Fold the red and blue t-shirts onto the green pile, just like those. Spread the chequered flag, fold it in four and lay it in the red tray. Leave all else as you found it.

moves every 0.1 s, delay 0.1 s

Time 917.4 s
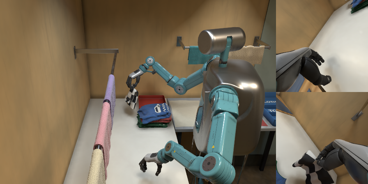C526 R492687655481598493406480472000t516541623i522555624m504555624e577680637 L515729488495600502588505453050t515486624i521421626m504421625e567655413

R533500557501517501500e515504508
R529500546501514501500e512503507
R524500535501511501500e510502505
R518500525501508501500e507501503
R511500514e504501502
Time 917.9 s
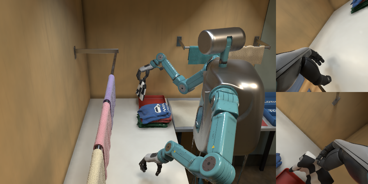C526 R507687679478597499403478496000t515541622i522555624m504555624e583682640 L515729488495600502588505453050t515486624i521421626m504421625e567654413

R504500505500502500500
R501500501
hold
hold
hold
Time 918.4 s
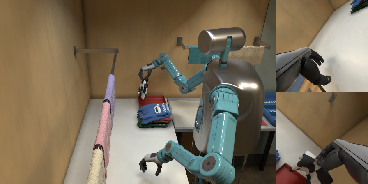C526 R510687683477597500403477500000t515541622i522555624m504555624e584682640 L515729488495600502588505453050t515486624i521421626m504421625e567655413

hold
hold
hold
hold
hold
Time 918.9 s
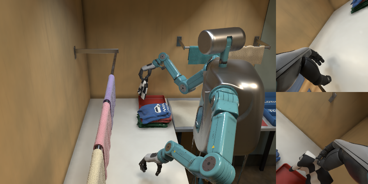C526 R510687683477597500403477500000t515541622i522555624m504555624e584682640 L515729488495600502588505453050t515486624i521421626m504421625e567655413

hold
hold
R500502500
R500504501
R500507502
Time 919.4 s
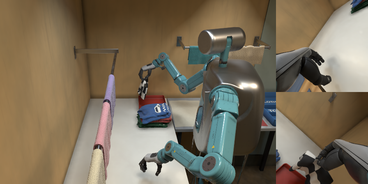C526 R510687683477597500403477500000t515541622i522555624m504555624e584682640 L515729488495600502588505453050t515486624i521421626m504421625e567655413

R500509503
R500512503
R500514503
R501515503
R501515503
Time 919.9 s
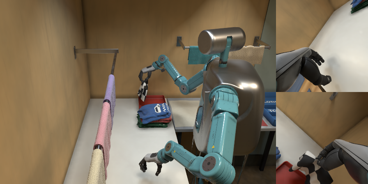C526 R510693684477597500403477500000t515541622i522555624m504555624e586684639 L515729488495600502588505453050t515486624i521421626m504421625e567655413

R501516503
R502516503
R503517502
R504517502
R505516501501499501500
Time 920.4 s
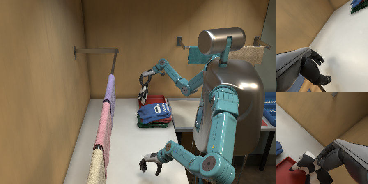C526 R511702686477597500403477500000t515541622i522555624m504555624e588686638 L515729488495600502588505453050t515486624i521421626m504421625e567655413

R507514501
R509511500500500502500
R511509500
R513508500500500502500
R515507500500500502500
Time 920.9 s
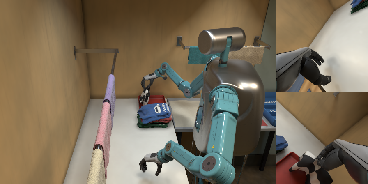C526 R515708686475597500403475499000t515541622i522555624m504555624e592688636 L515729488495600502588505453050t515486624i521421626m504421625e567655413

R516507500500500502500
R517507501500500502500
R516508501500500502500e509507493
R514509500
R513510500499500502500
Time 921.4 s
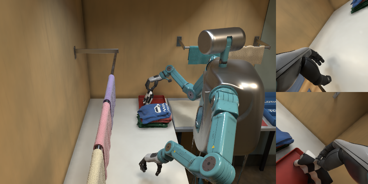C526 R523712686471596500404471499000t515541622i522555624m504555624e599693633 L516729488495600502588505453050t515486624i521421626m504421625e567655413

R513510500
R513511500500500501500
R512511500500500501500
R512511500500500502500
R511512500
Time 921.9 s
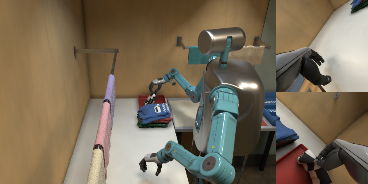C526 R529717686469595500405469499000t515541622i522555624m504555624e603695631 L515729488495600502588505453050t515486624i521421626m504421625e567655413

R509510500500500501500
R507508500500500501500
R505506500
R503504500
R502503500
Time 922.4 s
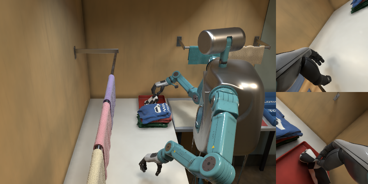C526 R534722686467594500406467499000t515541622i522555624m504555624e606696629 L515729488495600502588505453050t515486624i521421626m504421625e567655413

hold
hold
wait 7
R501501500500500501500
R503502500
R505505500
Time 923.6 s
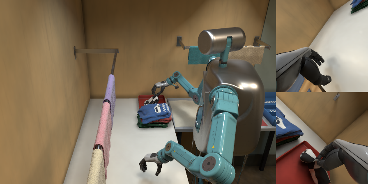C526 R534722686466594500406466499000t515541622i522555624m504555624e607696628 L515729488495600502588505453050t515486624i521421626m504421625e567655413

R506507500
R507510500500500501500
R508511500
R509511501500501501500
R508512501500501501500
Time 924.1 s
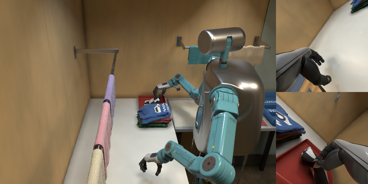C526 R537726686465594500406465499000t515541622i522555624m504555624e609697627 L515729488495600502588505453050t515486624i521421626m504421625e567655413

R507513500
R506513500
R506513500
R505513500
R504512500
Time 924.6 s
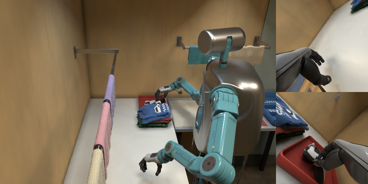C526 R541733686464593500407464500000t515541622i522555624m504555624e611698626 L515729488495600502588505453050t515486624i521421626m504421625e567655413

R503510500
R502507500
R501505500
R501503500500500501500
hold
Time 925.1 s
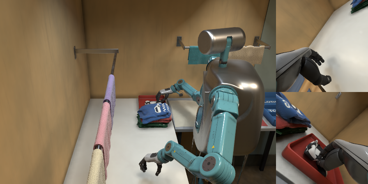C526 R543738686464593500407464500000t515541622i522555624m504555624e611698625 L515729488495600502588505453050t515486624i521421626m504421625e567655413

hold
hold
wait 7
R500500500500500499500t502514495m501497499
R499499500500500498500t502513495i498490497
R499499500500500497500t501509497i499493498m500498499
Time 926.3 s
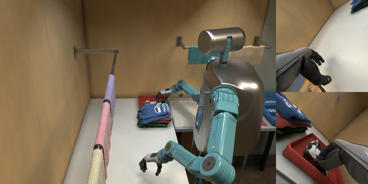C526 R543738686464593500407464500000t515541623i522555624m504556624e611698625 L515729488495600502588505453050t515486624i521421626m504421625e567655413

R499499500500500497500t500499500i499500500m500502500
R499499500500500497500t500492501i500506500m500506501
R499499500500500497500i500505500m500504501
R499499500500500497500t500489502i500509501m500507501
R500499500500500497500t500495501i500504501m500503501
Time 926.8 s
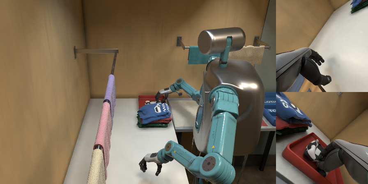C526 R542738686469595500405469500011t515534624i521560625m504560625e611697626 L515729488495600502588505453050t515486624i521421626m504421625e567655413

R500499500500500497500t500494500i500505500m500505500
Rt500498500i500502500m500501500
R499498500500500498500t500497500i500503500m500503500e496499500
R499495500500500497500
R499491500500500496500t500497500i500503500m500503500
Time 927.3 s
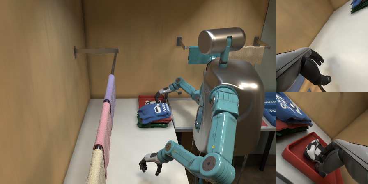C526 R542737686474596500404474500023t515528624i521566625m504566625e611697627 L515728488495600502588505453050t515486624i521421626m504421625e567655413

R500489500500500496500
R499486500500500495500t500497500i500503500m500503500
R499483500500500495500
R498481500500500496500t501497500i500502500m500503500
R497482501500499497500i500502500
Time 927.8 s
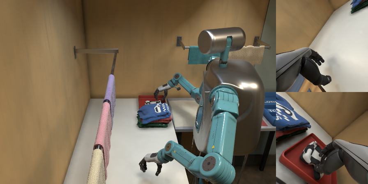C526 R542730686482598500402482500030t515524624i521570625m504570626e610696629 L515729488495600502588505453050t515486624i521421626m504421625e567655413

R497482501500499497500t500497500i500502500m500502500
R496482502500500497500i500502500m500502500
R495482502500500497500t500498500i500502500m500502500
R494483502500500497500t500498500i500502500m500502500
R494485502
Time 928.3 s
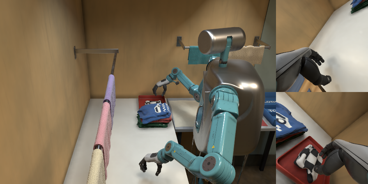C526 R540720687487599500401487499037t515521624i521573625m504573626e609694633 L515729488495600502588505453050t515486624i521421626m504421625e567655413

R495488502500500498500t500498500i500501500m500501500
R496491502t500499500i500501500
R497493502
hold
hold
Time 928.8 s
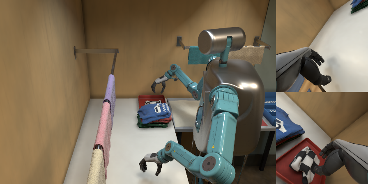C526 R538715688490599500401490499040t515520624i521574625m504574626e606692636 L515729488495600502588505453050t515486624i521421626m504421625e567655413

hold
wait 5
R498501498500500499500t500499500m500501500
R497502496500499499500i500501500e495501498
R495504493500498499500m500501500
R493506491500497498500t500498500i500502500m500502500
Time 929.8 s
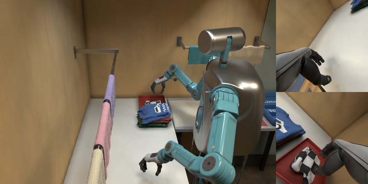C526 R537716687491600500400491499041t515519624i521575625m504575626e605692636 L515729488495600502588505453050t515486624i521421626m504421625e567655413

R492508490500497498500
R492509490500496498500t500498500i500502500m500502500
R493511489500496497500t500498500
R494511490500496497500t500498500i500502500m500502500
R494512491500496498500
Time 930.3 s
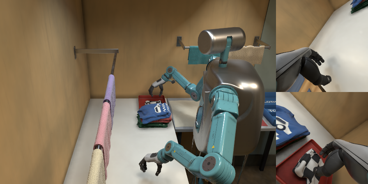C526 R534721681495600500400495492046t515517624i521577625m504577626e603692635 L515729488495600502588505453050t515486624i521421626m504421625e567655413

R495512492500497498500t501498500
R496513493500497498500i500501500
R497514494500497498500i500501500m500501500
R498515494500497498500t500499500
R498515494500497498500
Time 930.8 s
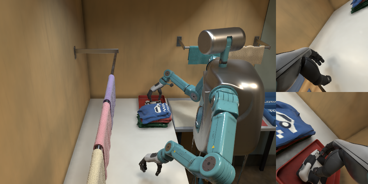C526 R532727678499600499401499486049t515515624i521579625m504579626e602693633 L515729488495600502588505453050t515486624i521421626m504421625e567655413

R499512496
R499509497
R500507497
R500507497
R500507497
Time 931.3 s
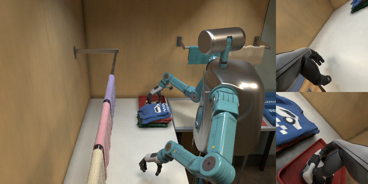C526 R531733676500600499401500484050t515514624i521579625m504579626e602694632 L515729488495600502588505453050t515486624i521421626m504421625e567655413

R500507498
R500506498
R500506499
R499506499
R499507498
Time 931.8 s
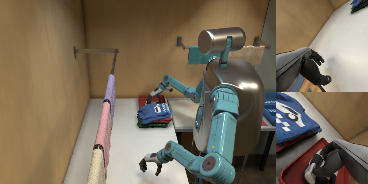C526 R531736675500600499401500484050t515514624i521579625m504579626e603694631 L515729488495600502588505453050t515486624i521421626m504421625e567655413

R500506498
R501506499
R500504500
R500503500
hold
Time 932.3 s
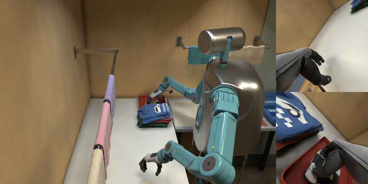C526 R531739674500600499401500484050t515514624i521579625m504579626e603695630 L515729488495600502588505453050t515486624i521421626m504421625e567655413

hold
hold
R500498500
R500495500
R500491500
R500488500
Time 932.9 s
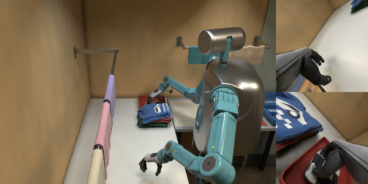C526 R531738674500600499401500484050t515514624i521579625m504579626e603695630 L515729488495600502588505453050t515486624i521421626m504421625e567655413

R500485501501500500500e497500500
R500483502t500499500i500501500m500501500
R499481502500502501500
R500481503500503502500t500498500i500502500m500502500
R500481504500504503500
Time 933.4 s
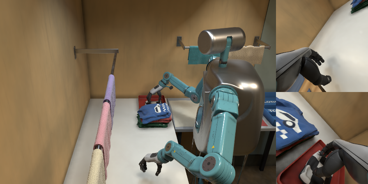C526 R531729675499600500401499486051t515514624i521580625m504580626e602694631 L515729488495600502588505453050t515486624i521421626m504421625e567655413

R500481506500504503500t500498500i500502500m500502500
R500481507499505503500i500502500
R500481508499505502500t500498500i500502500m500502500
R500482508500504502500
R500483509500504502500t500498500i500502500m500502500
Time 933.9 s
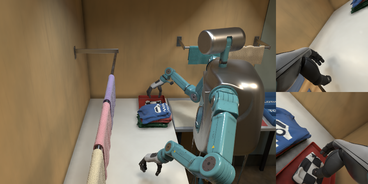C526 R531719678495600500400495494057t515511624i521582625m504583626e602694632 L515729488495600502588505453050t515486624i521421626m504421625e567655413

R500486508500504502500
R500488507500503502500
R500491505500502501500
R500494504
hold
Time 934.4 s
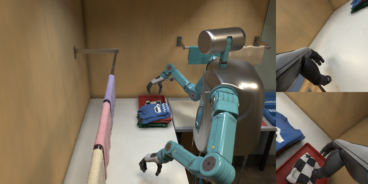C526 R531713682492600500400492499059t515510624i521584625m504584626e602692634 L515729488495600502588505453050t515486624i521421626m504421625e567655413

hold
hold
R500500500
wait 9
R498497500500500501500t500499500i500501500m500501500
R496493499t500497500i500502500m500502500
R493488498500501502500i500502500
R490483497500501503500i500502500m500502500
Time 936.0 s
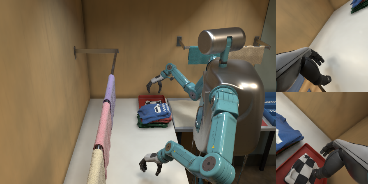C526 R530711682491600500400491499062t515508624i521585625m504585626e600692635 L515729488495600502588505453050t515486624i521421626m504421625e567655413

R487479495499500504500t500497500i500503500m500503500e487496500
R486476493499500504500
R486476491500500504500t500495500i500505500m500505500
R486476489500500504500t500498500i500502500m500502500
R486478487500499504500t500495500i500505500m500505500
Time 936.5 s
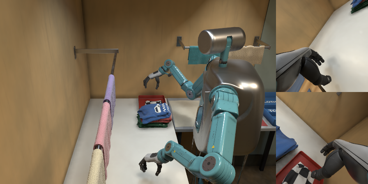C526 R523699678484599500401484500071t515504624i521590625m504590626e594690635 L515729488495600502588505453050t515486624i521421626m504421625e567655413

R486479484500498503500t500497500i500503500m500503500
R486480480500497503500t500495500i500505500m500505500
R487481476499497503500t500497500i500502500
R487483473499496503500t500496500i500504500m501504500
R488484472500496503500e489502489
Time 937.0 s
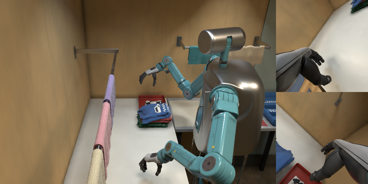C526 R515688668478598499402478496082t515498624i521595626m504596626e589689633 L515729488495600502588505453050t515486624i521421626m504421625e567655413

R490486471500497503500t500496500i500504500m500504500
R492488471499497503500
R494490471499497503500t500496500i500503500m500504500
R496491471499497502500i500503500
R497492470500497501500t501497500i500503500m500503500
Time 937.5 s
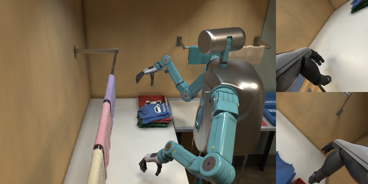C526 R511682654474596497404473491093t515493624i522601626m504600626e586691628 L515729488495600502588505453050t515486624i521421626m504421625e567655413

R497492469500497501500t501498499i499502499m500503499
R497494469499496501500t500498499e500503492
R497495471499496501500i500502500m500502500e504503497
R498496474t500499500i500502500m500502500e504503498
R500497478500498501500m500501500e505503500
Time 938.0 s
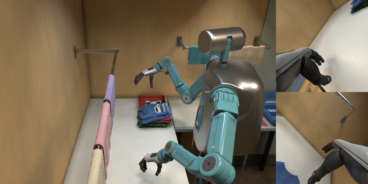C526 R509679639472596495405472486096t515489623i521605624m504604625e586692624 L515729488495600502588505453050t515486624i521421626m504421625e567654413

R500499484t500499500m500501500e505502499
R500500490500499501500i500501500e502502498
R500500494e500501498
R500500498499499500500t500499500
hold
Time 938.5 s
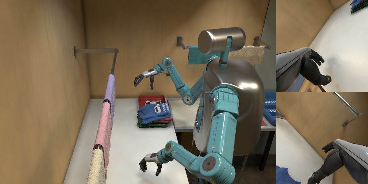C526 R509678631471595495406470484096t515488623i521605624m504606625e587693623 L516729488495600502588505453050t515486624i521421626m504421625e567655413

R500500501500500500500
R500500500
hold
hold
hold
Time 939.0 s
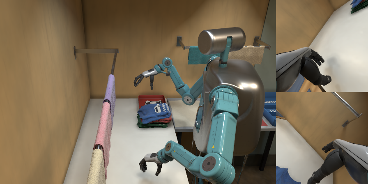C526 R509678631471595495406470483096t515488623i521605625m504606625e587693623 L515729488495600502588505453050t515486624i521421626m504421625e567655413

hold
hold
hold
hold
hold
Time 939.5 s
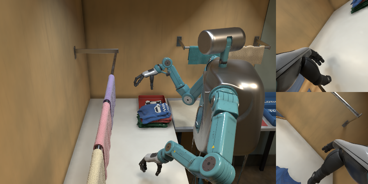C526 R509678631471595495406470483096t515488623i521605625m504606625e587693623 L515729488495600502588505453050t515486624i521421626m504421625e567655413

hold
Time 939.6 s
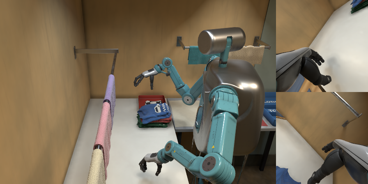C526 R509678631471595495406470483096t515488623i521605625m504606625e587693623 L515729488495600502588505453050t515486624i521421626m504421625e567655413

hold
hold
hold
hold
hold
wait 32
done
